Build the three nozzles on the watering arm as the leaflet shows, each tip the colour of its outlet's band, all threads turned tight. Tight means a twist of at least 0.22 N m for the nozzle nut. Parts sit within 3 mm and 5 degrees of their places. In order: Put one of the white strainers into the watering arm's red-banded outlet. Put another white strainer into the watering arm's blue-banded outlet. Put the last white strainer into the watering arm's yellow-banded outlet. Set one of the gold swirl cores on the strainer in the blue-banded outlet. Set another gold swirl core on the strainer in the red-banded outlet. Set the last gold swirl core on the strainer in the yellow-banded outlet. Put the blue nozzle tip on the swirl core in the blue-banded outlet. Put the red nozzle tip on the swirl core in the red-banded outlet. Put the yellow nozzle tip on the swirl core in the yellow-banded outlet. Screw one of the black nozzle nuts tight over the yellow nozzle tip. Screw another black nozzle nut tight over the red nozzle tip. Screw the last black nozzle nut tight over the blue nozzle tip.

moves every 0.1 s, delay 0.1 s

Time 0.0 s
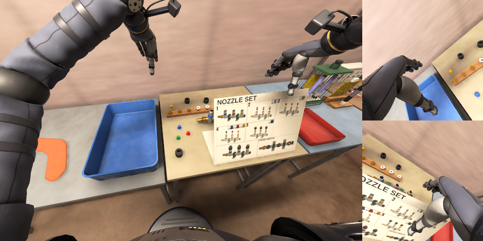C547 R582547343500600500493500600096t515488623i521606624m504606625r487607622l472604602e627505251 L473544370500600500507500400096t515512623i521394624m504394625r487393622l472396602e412530307 E496548

hold
R500498500 L500498500
R500494500e500494500 L500494500e500494500
R500489500e500488500 L500489500e500488500
R500483499e500483500 L500484499e499483500
R500479499e500480500 L499479499e500480500
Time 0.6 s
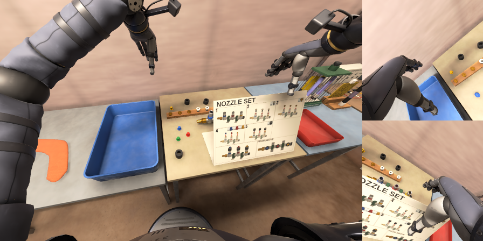C547 R582546343500600500493500600096t515488623i521606624m504606625r487607622l472604602e627506251 L473544370500600500507500400096t515512623i521394624m504394625r487393622l472396602e412531307 E496548

R499474500e499477500 L499474500e501477500
R499474500e499477500 L500474500e502477500
R500477500e500479500 L500477500e501478500
R500479500e500479500 L500479500e500479500
R500480500e500479500 L500480500e500479500
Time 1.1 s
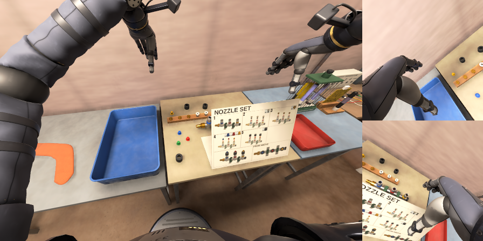C547 R582545343500600500493500600096t515488623i521606624m504606625r487607622l472604602e627505251 L473542370500600500507500400096t515512623i521394624m504394625r487393622l472396602e413530307 E496548

R500479500e500479500 L500479499e500479500
R500480499e500480500 L500480499e500480500
R500480499e500480500 L500480500e500480500
R500481500e500480500 L500481500e500480500
R500480500e500480500 L500480500e500480500
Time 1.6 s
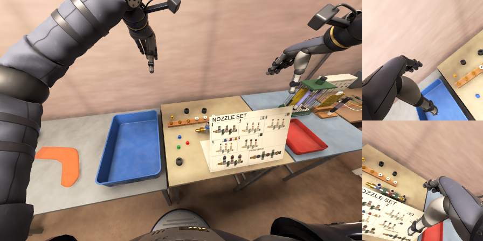C547 R582545343500600500493500600096t515488623i521606624m504606625r487607622l472604602e627504251 L473542370500600500507500400096t515512623i521394624m504394625r487393622l472396602e413529307 E496548

R500479500e500480500 L500479500e500480500
R500479500e500480500 L500479500e500480500
R500480500e500480500 L500480499e500480500
R500481500e500480500 L500481499e500481500
R500481500e500480500 L500481500e500481500
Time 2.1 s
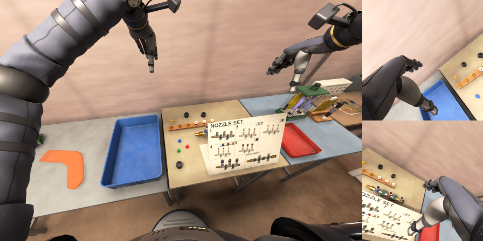C547 R582545343500600500493500600096t515488623i521606624m504606625r487607622l472604602e627504251 L473542370500600500507500400096t515512623i521394624m504394625r487393622l472396602e413529307 E496548

R500481500e500480500 L500481500e500481500
R499481500e501481500 L500481500e500480500
R499482499e501481500 L500482500e499481500
R500486499e502482500 L499485500e498483500
R500491500e501488500 L499491500e498489500
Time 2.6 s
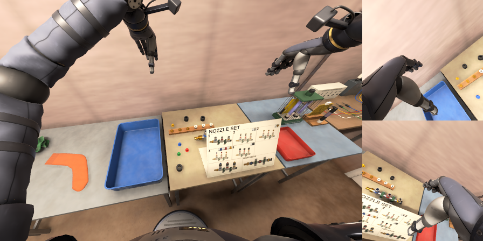C547 R582546343500600500493500600096t515488623i521606624m504606625r487607622l472604602e627506251 L473543370500600500506500400096t515512623i521394624m504394625r487393622l472396602e413531307 E496548

R500496500
hold
hold
hold
hold
L500499499
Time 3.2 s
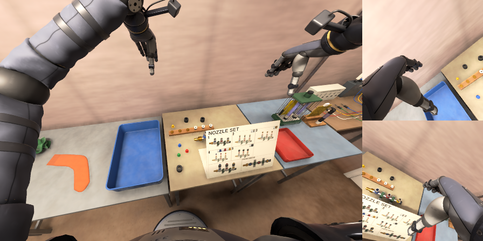C547 R582547343500600500493500600096t515488623i521606624m504606625r487607622l472604602e627505251 L473544370500600500507500400096t515512623i521394624m504394625r487393622l472396602e412530307 E496548

B500500496
B500500489
B500500481
B500500473
R502500499 L502499500 B500500466
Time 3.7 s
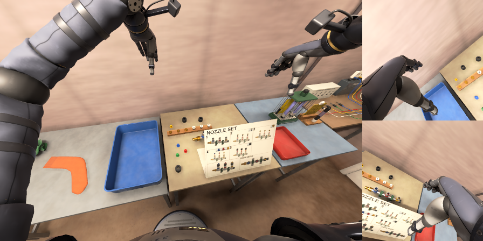C547 R582546343500600500493500600096t515488623i521606624m504606625r487607622l472604602e628505251 L473544370500600500507500400096t515512623i521394624m504394625r487393622l472396602e413530307 E496548

R502500499 B500500460
L502500499 B500500454
L501500499 B500500447
B500500441
R501500499 L501499500 B500500437
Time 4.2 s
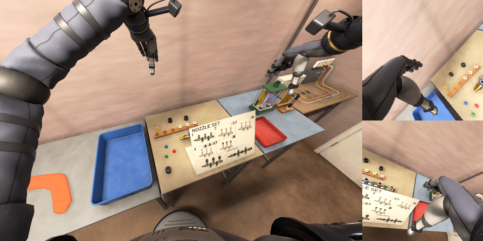C547 R582546343500600500493500600096t515488623i521606624m504606625r487607622l472604602e627505251 L474544370500600500507500400096t515512623i521394624m504394625r487393622l472396602e413530307 E496548

B500500432
B500500428
R501499499 B500500424
B500500421
B500500419
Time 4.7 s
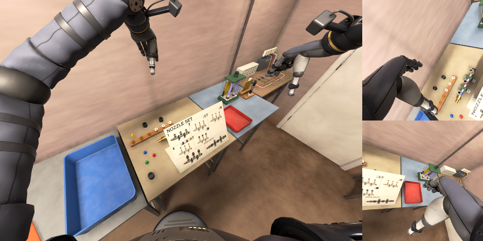C547 R582547343500600500493500600096t515488623i521606624m504606625r487607622l472604602e627505250 L474544370500600500507500400096t515512623i521394624m504394625r487393622l472396602e413530307 E496548

B500500417
L501500499 B500500416
B500500415
B500500415
B500500416
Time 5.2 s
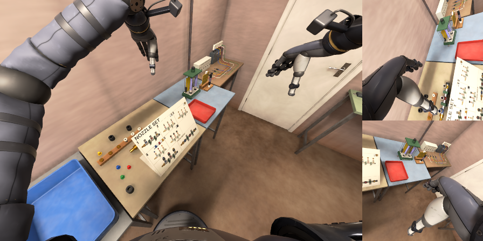C547 R583546343500600500493500600096t515488623i521606624m504606625r487607622l472604602e627505250 L474544370500600500507500400096t515512623i521394624m504394625r487393622l472396602e413530307 E496548

L499499499 B500500418
B500500420
B500500423
B500500426
B500500431
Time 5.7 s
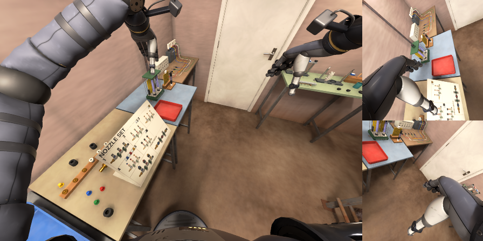C547 R583546343500600500493500600096t515488623i521606624m504606625r487607622l472604602e627505250 L474544370500600500507500400096t515512623i521394624m504394625r487393622l472396602e413530307 E496548

B500500435
B500500440
B500500446
R498500500 B500500452
L498500500 B500500458
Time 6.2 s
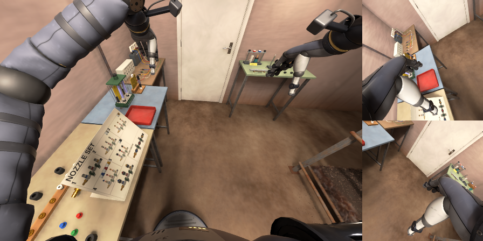C547 R582546343499600500493500600096t515488623i521606624m504606625r487607622l472604602e628505249 L474544370500600500507500400096t515512623i521394624m504394625r487393622l472396602e414530309 E496548

B500500465
B500500472
L498500499 B500500479
B500500487
R498499501 L498500500 B500500495
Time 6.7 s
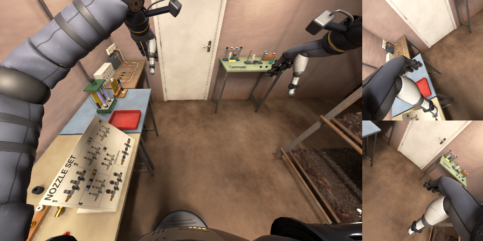C547 R582547343500600500493500600096t515488623i521606624m504606625r487607622l472604602e627505251 L474544370500600500507500400096t515512623i521394624m504394625r487393622l472396602e412530307 E496548

B504500503
B513500514
B523500527
R498502506 L498502505 B533501539
L497503507 B543502549
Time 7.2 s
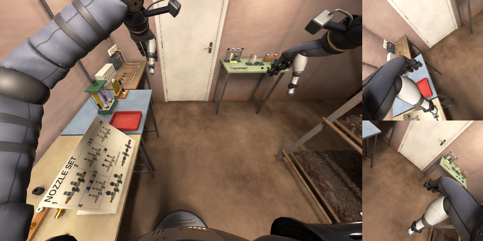C547 R582546344499600501493499600096t515488623i521606624m504606625r487607622l472604602e626505253 L473543370500600501507501400096t515512623i521394624m504394625r487393622l472396602e412530309 E496548

R496502506 L496503506 B551503557
B557503562
L496501501 B562504567
B565504571
R498499500 B565504572
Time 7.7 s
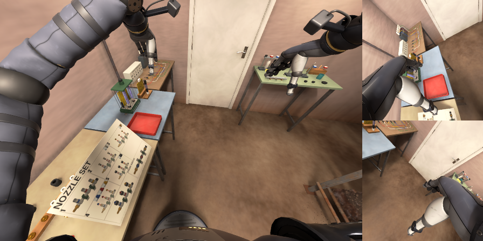C547 R582547344500600500493500600096t515488623i521606624m504606625r487607622l472604602e626505251 L473544370500600500507500400096t515512623i521394624m504394625r487393622l472396602e412530307 E496548

B565504571
B563504569
B559504565
B552503558
B545503549
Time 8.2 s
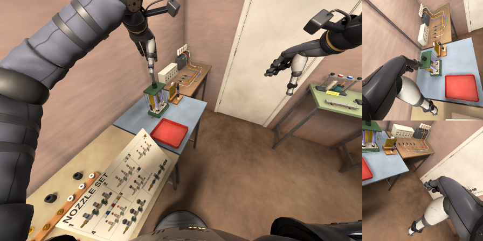C547 R581547343500600500493500600096t515488623i521606624m504606625r487607622l472604602e626504250 L473544370500600500507500400096t515512623i521394624m504394625r487393622l472396602e412530306 E496548

B536502539
R502498495 L502497495 B527501528
B516501516
R504499494 L504498495
R503499494
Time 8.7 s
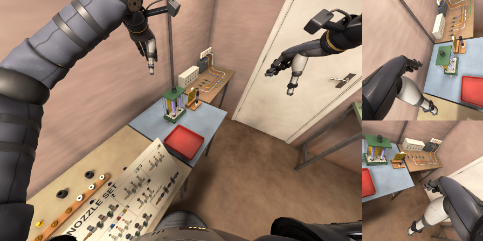C547 R582547343500600500493500600096t515488623i521606624m504606625r487607622l472604602e627504250 L473544370500600500506500400096t515512623i521394624m504394625r487393622l472396602e413530306 E496548

hold
L500498498
hold
hold
hold
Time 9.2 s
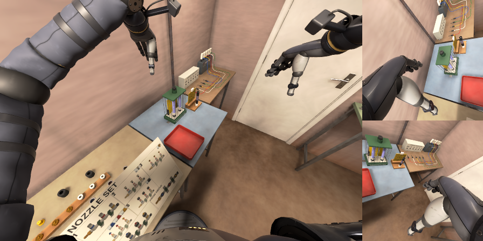C547 R582546343500600500493500600096t515488623i521606624m504606625r487607622l472604602e627505252 L473544370500600500507500400096t515512623i521394624m504394625r487393622l472396602e412530308 E496548

hold
hold
E503500
E519503
E547508
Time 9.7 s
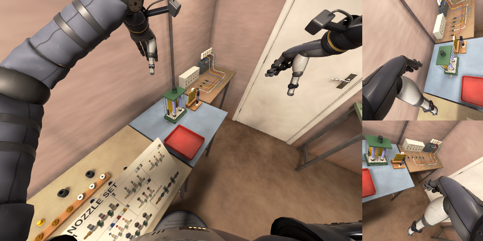C547 R583546343500600500494500600096t515488623i521606624m504606625r487607622l472604602e627505250 L474544370500600500506500400096t515512623i521394624m504394625r487393622l472396602e413530308 E497548

E581514
E611519
E632523
E641525
E636524
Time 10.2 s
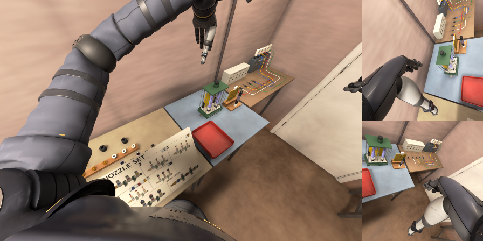C551 R621545301500600500536500593096t515488623i521606624m504606625r487607622l472604602e624504198 L534543370500600500464500407096t515512623i521394624m504394625r487393622l472396602e452529338 E521552

E617520
E587515
E552509
hold
hold
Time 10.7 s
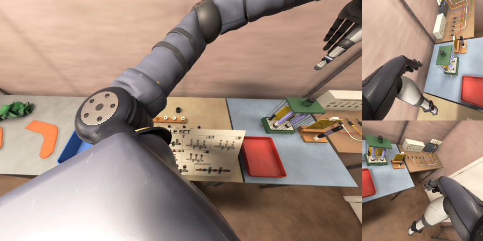C557 R639543223500600500582500557096t515488623i521606624m504606625r487607622l472604602e583502137 L605541330500600500418500443096t515512623i521394624m504394625r487393622l472396602e520527350 E556558

hold
hold
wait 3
Lr500502501
Li501500500m501500500r500525500l501510505
Li502500500m502500500r501555484l504540505
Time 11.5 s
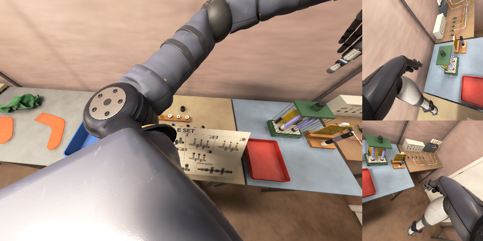C558 R638543221500600500583500556096t515488623i521606624m504606625r487607622l472604602e581502135 L607541328500600500417500444096t515512623i521394624m504394625r488394622l472396602e522527349 E557558

Li502500500r502558458l507562483
Lr502536447l506550456
Ll503522457
Ll500501478
Lr500499497l500500494
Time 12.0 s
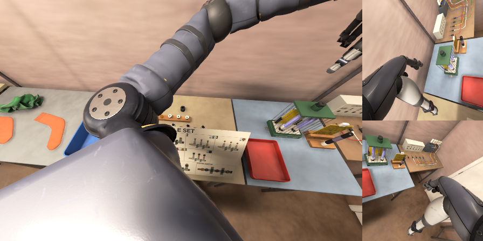C558 R638543221500600500583500556096t515488623i521606624m504606625r487607622l472604602e581502135 L607541328500600500417500444096t515512623i523394624m506394625r490460570l479462569e522527349 E557558

L498502501t500495501i500508501m500505500r500500499l500499496
L492509503500501500500t500488501i500515501m500512500
L484518507500502500500t500488501i501514500m500512500
L476527511500504500500t500487500i501511500m500512500
L470534513500505500500t500488500i500512500m500512500
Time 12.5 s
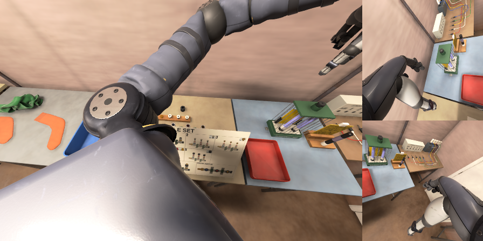C557 R638544221500600500583500556096t515488623i521606624m504606625r487607622l472604602e581502136 L602546330500600500416500446077t515500624i524410625m506406625r490460566l478461560e516533355 E557558

L466537514500505500500t500487500i500513500m500512500
L466538514499505500500t500488500i500512500m500512500
L466539513499505501500t500489500i500506500m500512500
L466539513500505501500t500490500i500505500m500510500e455519514
L466538514500505500500t500498500i500504500m500505500e452516511
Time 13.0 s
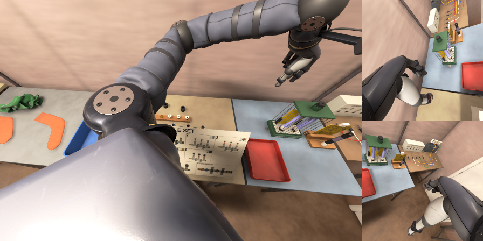C558 R638543221500600500583500556096t515488623i521606624m504606625r487607622l472604602e581502135 L586564336500600500411500454043t515483624i524426625m506423625r490460566l478461560e499544363 E557558

L466538514500505500500t500497500m500503500
L466538514500505500500t500497499i500502499m500503499r500500499l501500499
L466539514500505500500t501486497i499506499m500507498r500500497l501500498
L467539514500505501500t500497500i500502500m500502500r500500499l500500499
L467539513500505501500t500492498i500504499m500503499r500500498l500500498
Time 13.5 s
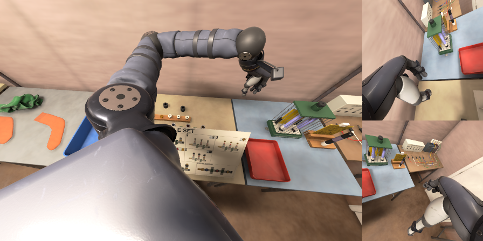C558 R638543221500600500583500556096t515488623i521606624m504606625r487607622l472604602e581502135 L566587344500600500407501463023t516471623i523433625m506433624r490460565l479461559e467553366 E557558

L466538513499505500500t499506501i500496500m501496501r500500502l500500501
L466538514499505500500i500496501
L466538514500505500500
L466539514500505500500t500503501
L467539514500505500500
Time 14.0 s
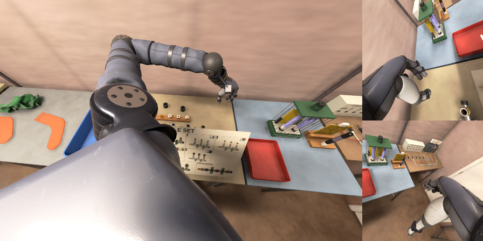C558 R638543221500600500583500556096t515488623i521606624m504606625r487607622l472604602e581502135 L548608352500600500404500472031t515476624i524429626m507430625r490460566l478461560e444552361 E557558

L467539514500505500500
L467538514500505500500
L466538514500505500500
L466538514500505500500
L466539514500505500500
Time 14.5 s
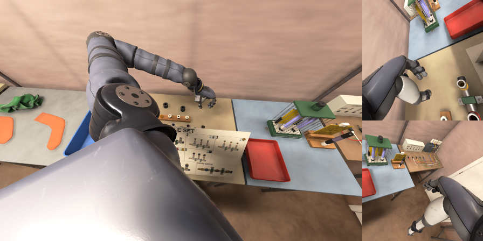C558 R638543221500600500583500556096t515488623i521606624m504606625r487607622l472604602e581502135 L530629359500600500402500482032t515477624i524429626m507430625r490460566l478461560e433547356 E557558

L467539514500505500500
L468537513500505500500
L474533511500504500500
L479529509500503500500
L483526506500503500500
